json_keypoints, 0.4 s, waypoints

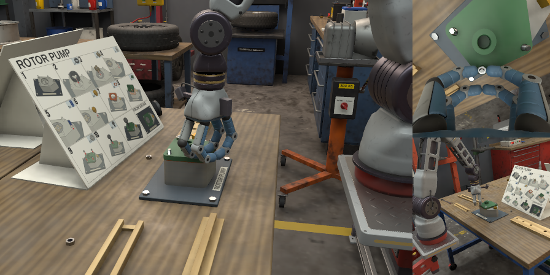R 687 85 74, 1 0 -100, -54 -84 -1, 12, tips 19 -12 131, 18 16 130, -18 9 129, -18 -7 128. Base. Camera 554 849 405, 16 -92 -34, -98 -18 1
{"arm": {"points": [685.5, 85.0, 194.0, 695.4, 98.9, 74.1, 677.9, 72.0, 73.8], "thumb": [18.6, -12.1, 130.6], "index": [18.4, 16.0, 129.8], "middle": [-18.4, 8.9, 128.6], "ring": [-18.4, -6.8, 128.2]}, "base": [0.0, 0.0, 0.000]}

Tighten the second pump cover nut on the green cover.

{"arm": {"points": [681.3, 74.3, 194.0, 681.2, 89.6, 74.0, 683.9, 59.4, 74.0], "thumb": [18.6, -13.3, 130.6], "index": [18.4, 13.3, 130.8], "middle": [-18.4, 10.4, 130.6], "ring": [-18.4, -10.3, 131.1]}}
